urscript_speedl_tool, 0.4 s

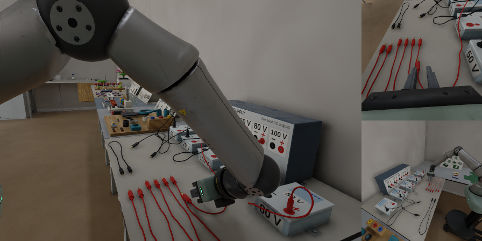R 59 328 513, -39 61 69, 87 0 50, 22. Base. Camera 375, 1 25 97, 100 -3 0

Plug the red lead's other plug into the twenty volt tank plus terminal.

speedl(in_tool([0.010, -0.018, 0.050, -0.04, -0.02, 0.00]), a=5)
rq_move(205)
set_base([0.000, 0.000, 0.000])
